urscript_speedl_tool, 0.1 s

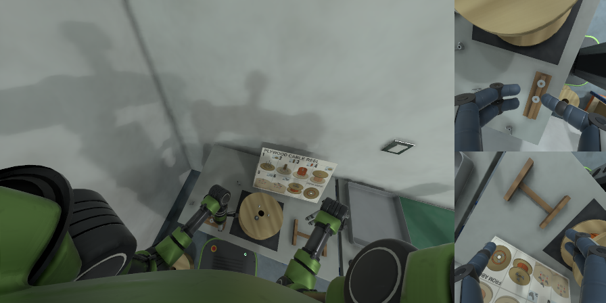R 465 845 181, 0 100 0, -90 0 -43, 112, tips 0 -65 145, 12 64 147, -12 64 147. L -21 906 186, 10 99 13, -14 14 -98, 29, tips 0 24 130, 12 -22 131, -12 -22 131. Base. Camera 1033, 0 83 56, 100 0 0

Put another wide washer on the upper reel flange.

speedl(in_tool([0.003, 0.002, -0.001, 0.00, 0.00, 0.00]), a=5) # right
rq_move(28) # right
set_thumb([0.000, 0.000, 0.000]) # right
set_index([0.000, 0.000, 0.000]) # right
set_middle([0.000, 0.000, 0.000]) # right
speedl(in_tool([-0.141, 0.055, 0.153, -0.29, -0.12, 0.35]), a=5) # left
rq_move(195) # left
set_thumb([0.000, 0.000, 0.000]) # left
set_index([0.000, 0.000, 0.000]) # left
set_middle([0.000, 0.000, 0.000]) # left
set_base([0.000, 0.000, 0.00])
